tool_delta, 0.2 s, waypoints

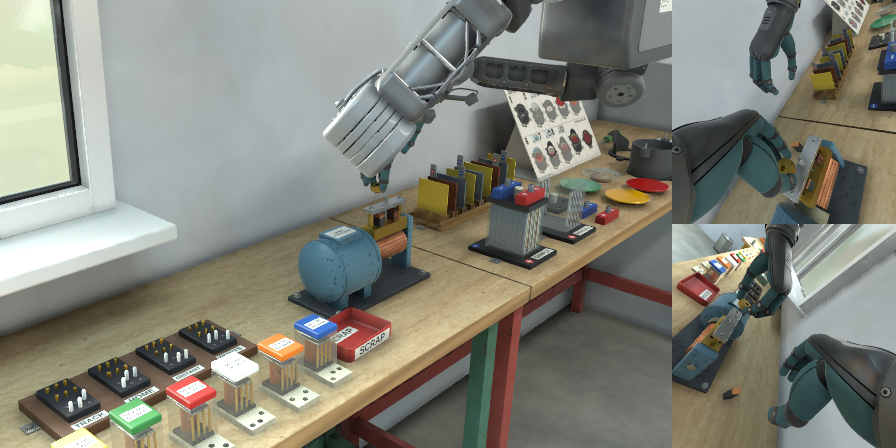R 137 463 1680, -28 95 14, -82 -16 -55, 46, tips 15 16 124, 21 77 125, 4 77 125, -12 78 122. L 98 485 1495, 2 100 1, 15 0 -99, 22, tips 15 -28 124, 21 -63 125, 4 -67 125, -12 -61 122. Base. Camera 707, 1 36 93, 100 -2 0

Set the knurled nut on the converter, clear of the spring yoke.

R546535494505509543499t501500500i500500500m500500500r500500500 L462530506500500517485t501486497i499507498m500505498r500500500 B500500500
